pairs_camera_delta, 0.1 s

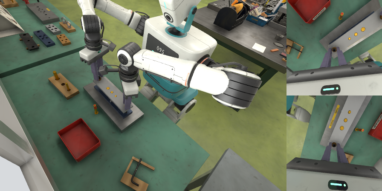R -223 -97 748, -13 64 76, -51 62 -60, 22. L -73 38 661, -12 64 76, -27 -76 59, 22. Base. Camera 647, 12 -64 -76

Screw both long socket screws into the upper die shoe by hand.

R: position x=+0 y=+0 z=+0 rotation rx=+3.6 ry=-18.6 rz=-22.6 | L: position x=+0 y=-1 z=-1 rotation rx=+3.6 ry=-18.5 rz=-22.1 | base forward=+0 left=+0 turn_left=+0.0
